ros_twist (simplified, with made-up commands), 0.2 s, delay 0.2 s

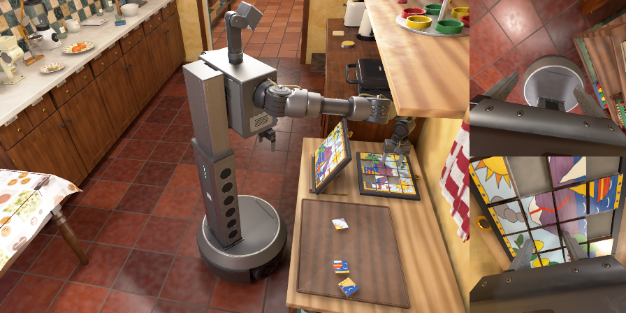R 582 -491 758, -4 3 -100, -70 71 5, 60. L 294 117 643, 0 0 -100, 0 -100 0, 110. Base. Camera -652 -1136 1826, 39 68 -63, 83 -55 -7

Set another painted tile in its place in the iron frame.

right_twist: {linear: {x: -0.085, y: -0.026, z: 0.077}, angular: {x: 0.00, y: 0.00, z: 0.05}}
right_gripper: {position: 0.060}
left_twist: {linear: {x: 0.000, y: 0.000, z: 0.000}, angular: {x: 0.00, y: 0.00, z: 0.00}}
left_gripper: {position: 0.110}
cmd_vel: {linear: {x: 0.000, y: 0.000}, angular: {z: 0.00}}
